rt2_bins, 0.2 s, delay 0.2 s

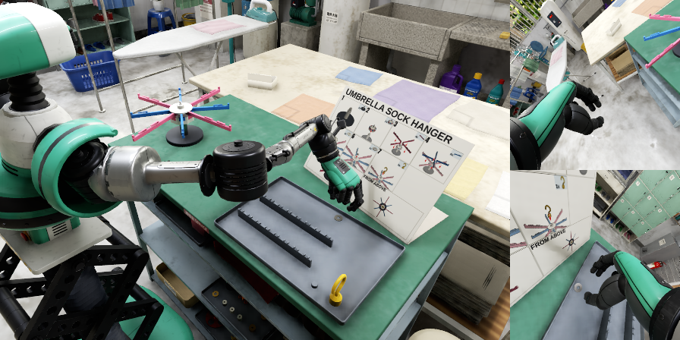R 529 -542 927, 0 1 -100, -7 -100 -1, 41, tips 15 19 124, 24 75 126, 7 75 125, -10 40 66, -21 39 60. L 395 561 1132, 1 0 -100, -100 0 -1, 18, tips 15 -30 125, 24 -63 125, 6 -63 125, -10 -40 66, -21 -39 60. Base. Camera -176 -811 1578, 61 50 -61, 63 -77 0

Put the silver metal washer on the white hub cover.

0 128 128 126 128 128 128 145 128 128 128 128 128 128 128 128 128 128 128 128 128 128 128 128 128 128 128 128 128 208 128 128 128 128 128 128 128 128 128 128 128 128 128 128 128 128 128 128
